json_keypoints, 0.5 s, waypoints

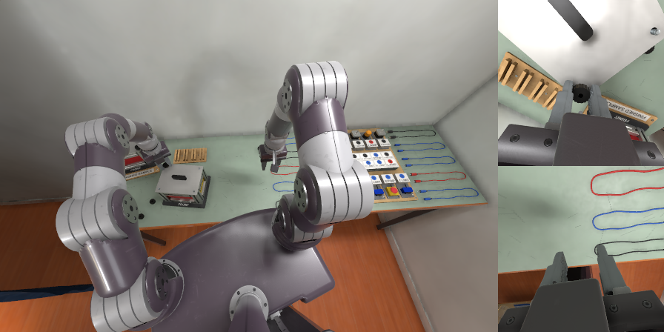R 328 -259 205, 0 1 -100, -25 -97 -1, 44. L 543 150 148, 0 0 -100, -15 99 0, 25. Base. Camera 4 -26 885, 45 -19 -87, -39 -92 0
{"right": {"points": [328.1, -259.7, 325.2, 335.8, -227.9, 205.4, 319.5, -289.8, 205.1]}, "left": {"points": [542.4, 150.1, 267.7, 539.3, 172.2, 147.7, 546.1, 128.1, 147.7]}, "base": [0.0, 0.0, 0.000]}

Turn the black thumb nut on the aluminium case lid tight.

{"right": {"points": [328.2, -259.6, 325.3, 335.8, -228.0, 205.4, 319.6, -289.8, 205.1]}, "left": {"points": [542.3, 149.4, 267.7, 528.5, 175.8, 147.7, 556.3, 123.1, 147.7]}, "base": [0.0, -0.1, 0.000]}
